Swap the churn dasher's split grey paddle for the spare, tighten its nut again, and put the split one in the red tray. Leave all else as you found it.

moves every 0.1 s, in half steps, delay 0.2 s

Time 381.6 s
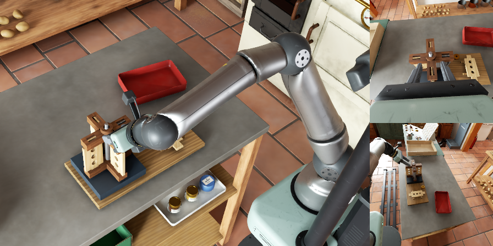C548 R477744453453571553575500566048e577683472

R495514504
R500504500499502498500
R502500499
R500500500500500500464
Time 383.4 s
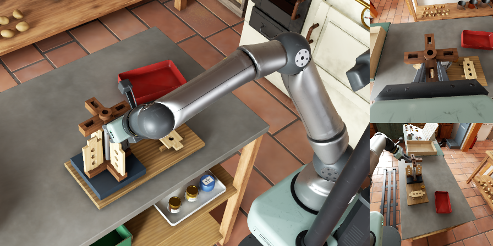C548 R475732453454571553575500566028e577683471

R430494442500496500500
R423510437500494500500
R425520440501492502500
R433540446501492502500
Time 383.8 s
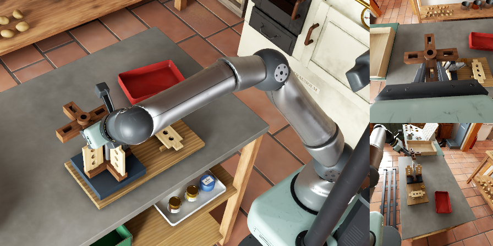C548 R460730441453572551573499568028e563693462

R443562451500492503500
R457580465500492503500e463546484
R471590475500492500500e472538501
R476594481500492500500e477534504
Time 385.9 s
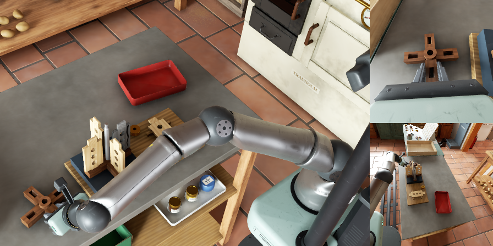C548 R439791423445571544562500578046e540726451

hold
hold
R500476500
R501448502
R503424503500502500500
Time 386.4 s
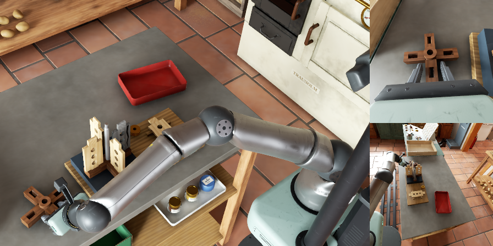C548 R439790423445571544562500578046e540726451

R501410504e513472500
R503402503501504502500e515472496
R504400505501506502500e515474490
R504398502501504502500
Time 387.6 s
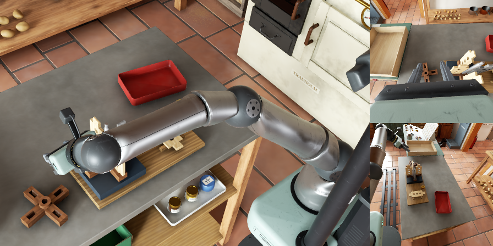C548 R450732434448567552571500571046e555701454

R575510567501506502500
R575512567501506502500e570446551
R575512567503506500500
R571514565
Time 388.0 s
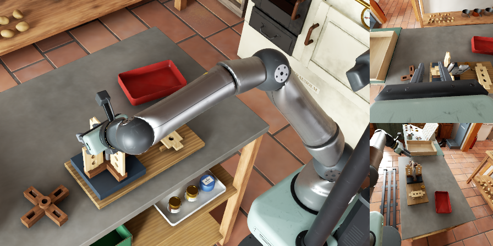C548 R467733449448565556574500568037e571687468

R569512560500504500500
R553508547
R534506531
R517504517
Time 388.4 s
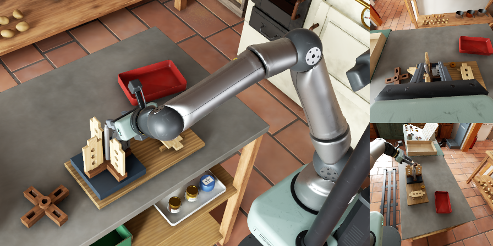C548 R481736462449564557575500566037e587677472

hold
hold
hold
hold
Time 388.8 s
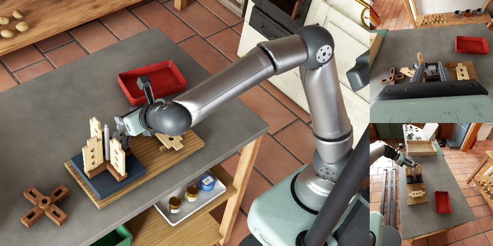C548 R483736464450565557575500566037e590676472

R497518503
R495536504
R492548506e478514514
R491546508
R492538509
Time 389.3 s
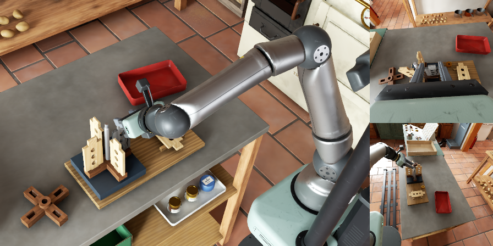C548 R482741465450565558575500566037e587678474

R494526508
R497514505
hold
hold
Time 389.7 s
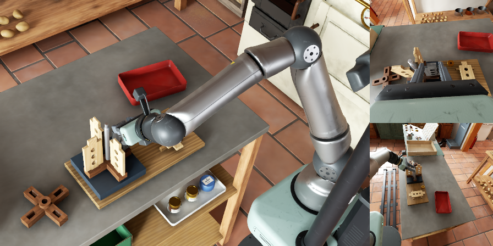C548 R481749467450565558575500566037e584680475

R500500500500500500472
hold
hold
hold
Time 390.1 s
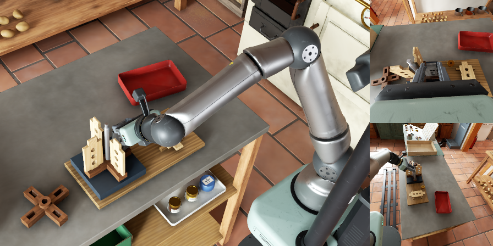C548 R481749467450565558575500566023e584680475

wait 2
R500484500
R500468500
R500454500
R503446503
R517450514494504505500
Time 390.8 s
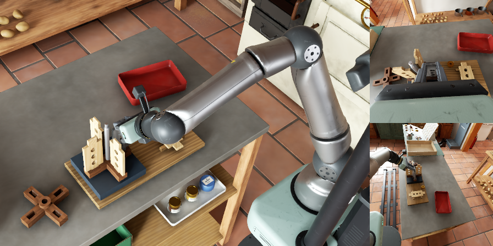C548 R481744467450565558575500566023e586678474

R534464531487508509500
R544488552478514514500
R546510566470518517500
R535526572463522518500
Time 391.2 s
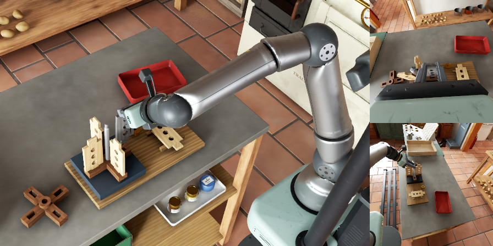C548 R485736470449566556577506563023e595674473

R523532570459526519500
R516534568457528521500e529496509
R514534566457528521500
R515532564456528519500
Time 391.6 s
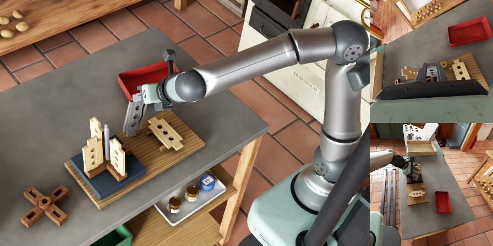C548 R492740485448572546584533544023e608670471

R514530559455530518500
R514528559453532516500
R512530558452532514500
R512530558454532513500
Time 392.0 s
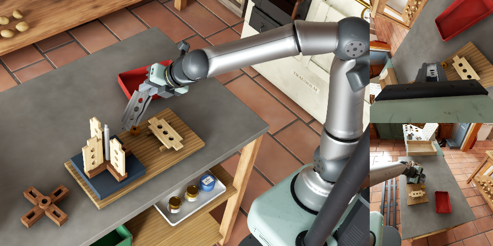C548 R496748501445578530582556504023e613670477

R512528558454532510500
R514528556452532509500
R515530558451532507500
R515530558453532506500
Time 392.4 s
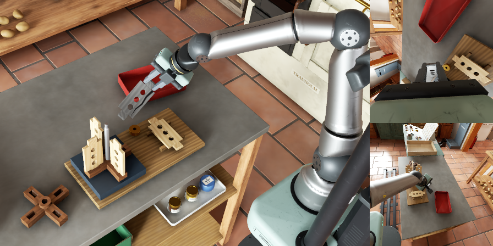C548 R499755514443581515573558463023e615674491

R518532561453532503500
R518534561454532502500
R519534565456532501500
R520536567456530498500
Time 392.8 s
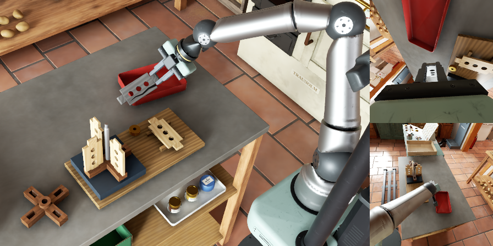C548 R502762527442581499557540428023e618682508

R523540570459528498500
R524542571465524499500
R525540570471520496500
R518532555480512498500
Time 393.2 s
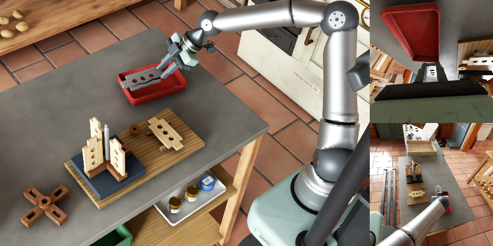C548 R506769540441580487540515410023e620690519

R513522537492506499500
R507510518
R502502506
hold
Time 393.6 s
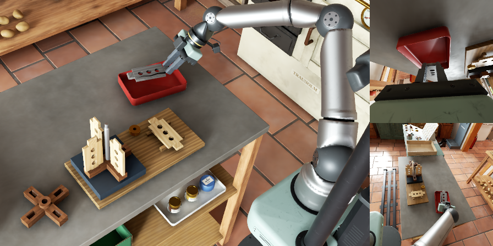C548 R511776553441578481531500405023e622699528

hold
hold
R495522504
R495546507498502501500
R497552505
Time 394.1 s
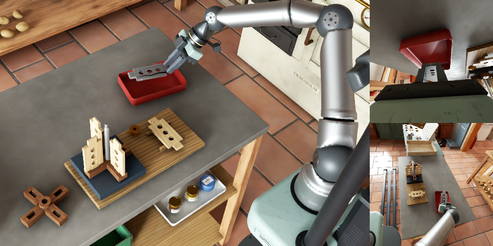C548 R511777554441579481531500405023e622700529

R498544501
R500536500
R500526500
R500514500
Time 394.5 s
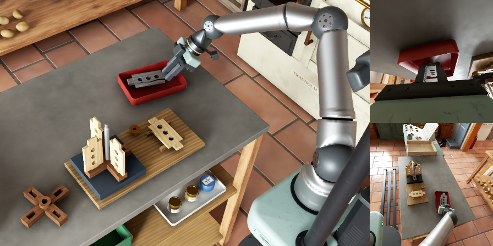C548 R510787555440578481530500405023e621705533

R500504500
hold
hold
R500500500500500500513
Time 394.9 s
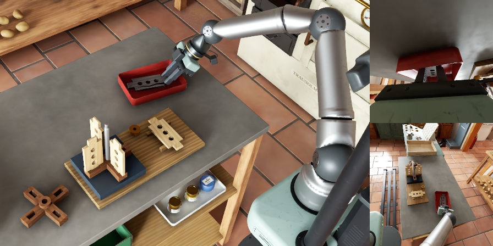C548 R510790555440578481530500405023e621706534

hold
hold
hold
hold
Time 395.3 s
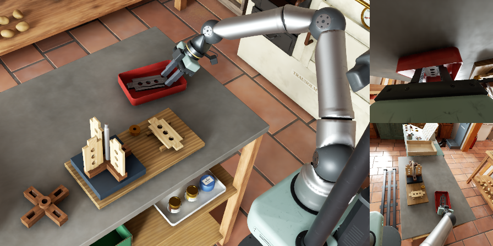C548 R510790555440578481530500405036e620706534

hold
R500474500
R500448500
R500430500500504497500e505466475
R502426496500510494500e502454462
R507436468501518489500e493434436
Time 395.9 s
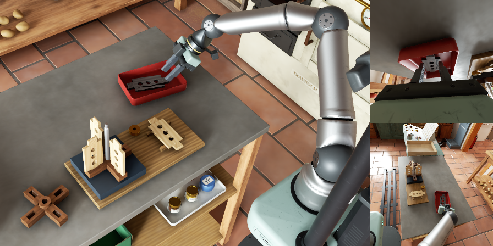C548 R510780555441579482528499404036e621701530

R512456440502524480500e482418411
R515474422504530473500e466418392
R520488418504536468500
R522492418501538467500
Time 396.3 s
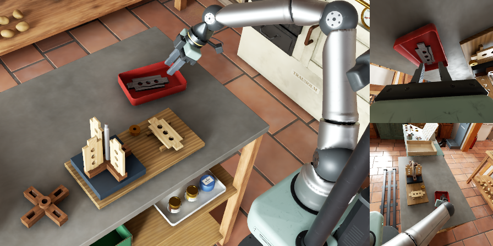C548 R512770546448585491514498401036e620689518

R522494418500540469500
R521496417499544477500
R516496413501546489500
R514500415504546502500
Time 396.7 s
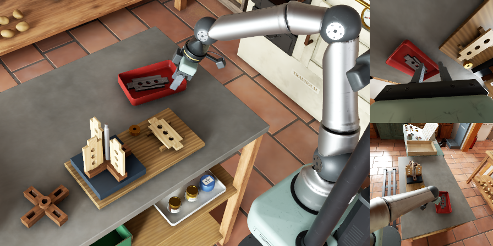C548 R517768525470595506479500402036e610674488

R511502417507542515506
R510502426512538521500
R508504435517534523500
R506506440515530521500
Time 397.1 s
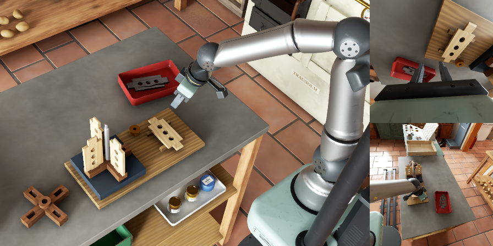C548 R520768507466591522449502414042e614669469

R508508438514526520500
R509508440513524518500
R510508431511524517500
R512512422509524513500
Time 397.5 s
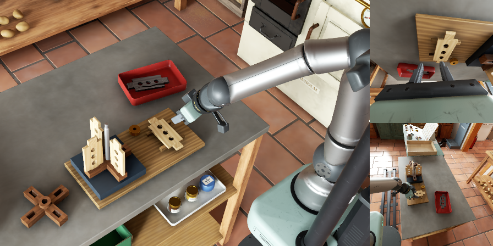C548 R522770495460583538434502425042e617668461

R510512428506518510500
R507508449
R505506472
hold
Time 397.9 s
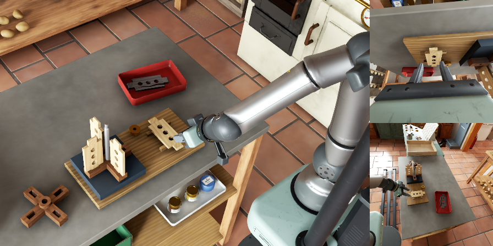C548 R524772478459577549423500436042e616668458

R500502497
hold
hold
R495516504500502500500
R491534508
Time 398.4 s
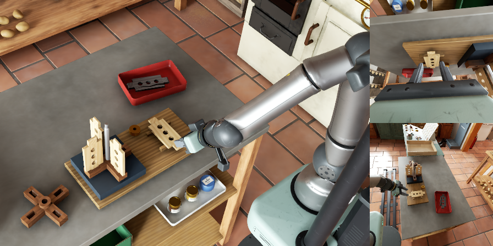C548 R525773477459577549423500436042e616668458

R488546510
R491544511
R491538511
R494526508
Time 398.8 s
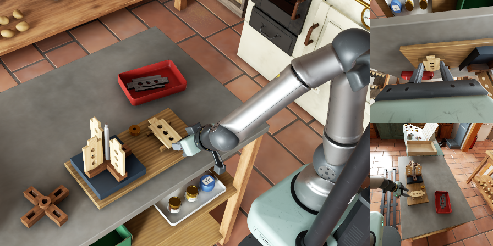C548 R523780478460577550423500437042e606670465

R495514504
hold
hold
R500498500500500500467
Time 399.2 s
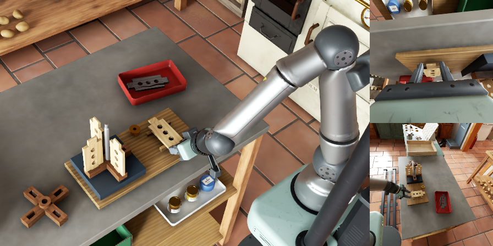C548 R521785480460577550423500437042e601671467

hold
hold
hold
hold
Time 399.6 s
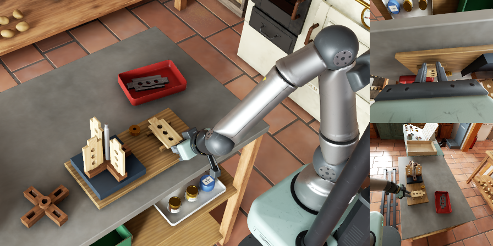C548 R521785480460577550423500437023e602671467

hold
R500474500502498499500
R500448500505492496500
R499436498514476486500
R494438500525460474500
R492444499529452470500
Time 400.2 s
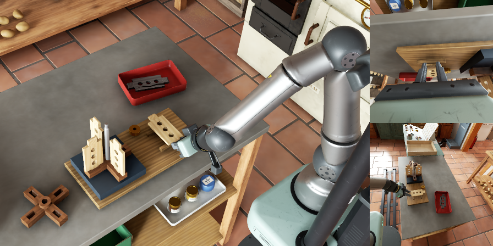C548 R521778480459577550426504432023e610669463

R490452498529450470500
R487456498531450468500
R490458498534450469500
R490462498532450470500
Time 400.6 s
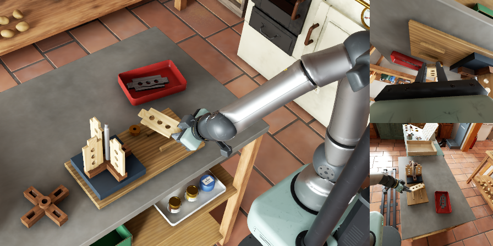C548 R519766479458575551459535415023e616668458

R490464498531450468500
R489466499532450467500
R490466498532452467500
R492466496532452467500
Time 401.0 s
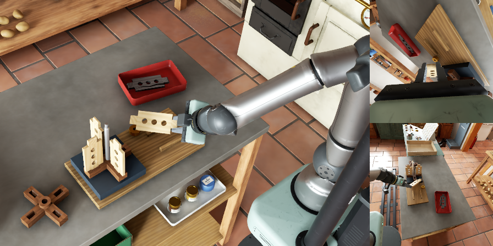C548 R517757479456573552504560420023e620667455

R490466498532452467500
R487468498535452467500
R485470497535454467500
R482472497534454466500
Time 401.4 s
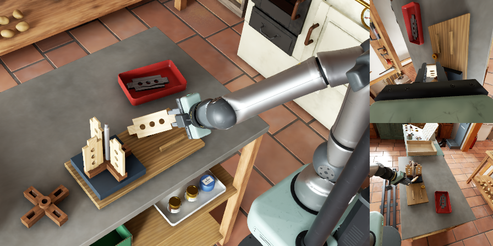C548 R515750478454571554546571446023e622667454

R478472495534454466500
R473476496534454466500
R471478496534454466500
R468480496534454466500
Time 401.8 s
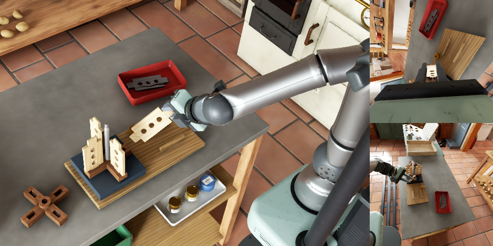C548 R510744477453568556577563487023e620667456

R465484496534454466500
R459488495534454466500
R454490495537456466500
R447492490535458467500
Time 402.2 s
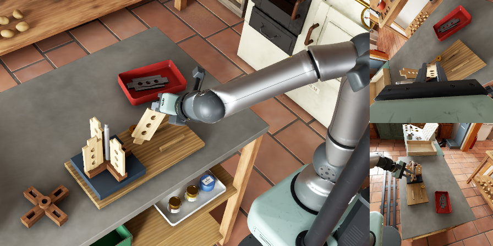C548 R503740477451567556587538530023e613668459

R442496484532460467500
R438504474523472478500
R440512467512486490500
R450514466505494496500
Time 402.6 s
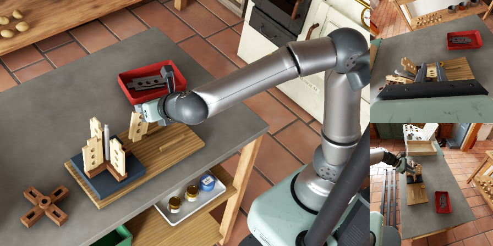C548 R491738474450565558578505562023e599672466

R464512473
R481508484
hold
hold
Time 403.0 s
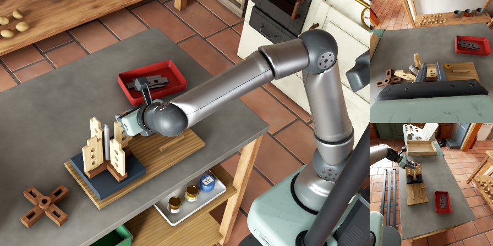C548 R481741467450564558576500565023e589676467

hold
hold
R500502500
R498504501
R498508501502500499500
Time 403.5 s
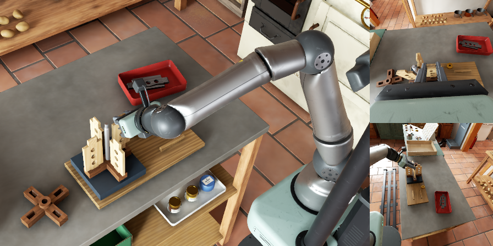C548 R481741467450564558576500565023e589676467

R500510500
R500510500
R500510500
R500510500
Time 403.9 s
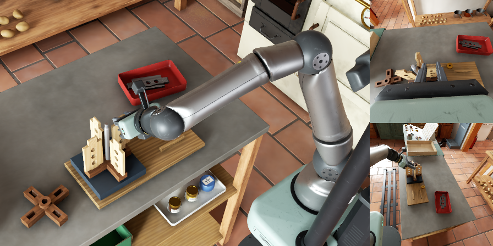C548 R480743467450564559576499565023e588676467

R500508500
R500508500
R500510500
R500510500
